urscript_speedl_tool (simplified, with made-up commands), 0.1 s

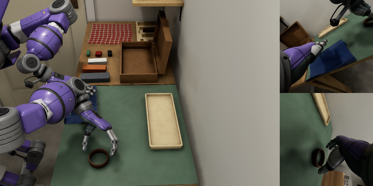R -130 737 546, -9 77 -63, 99 0 -14, 83, tips 15 0 125, 21 97 126, 4 99 125, -13 99 122. L -276 748 799, 12 99 -2, -98 11 -17, 29, tips 56 -104 74, 27 -143 97, 5 -153 102, -18 -145 98. Base. Camera 1634, 1 66 75, 100 -2 0

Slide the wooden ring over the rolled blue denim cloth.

right: speedl(in_tool([0.039, -0.002, 0.065, 0.00, 0.00, 0.00]), a=5)
right: rq_move(83)
right: set_thumb([0.000, 0.029, 0.003])
right: set_index([0.000, -0.046, 0.000])
right: set_middle([0.000, -0.043, 0.000])
right: set_ring([0.000, -0.043, 0.000])
left: speedl(in_tool([0.024, 0.078, 0.102, 0.00, 0.00, 0.00]), a=5)
left: rq_move(178)
left: set_thumb([0.000, 0.000, 0.000])
left: set_index([0.000, 0.000, 0.000])
left: set_middle([0.000, 0.000, 0.000])
left: set_ring([0.000, 0.000, 0.000])
set_base([0.000, 0.000, 0.00])
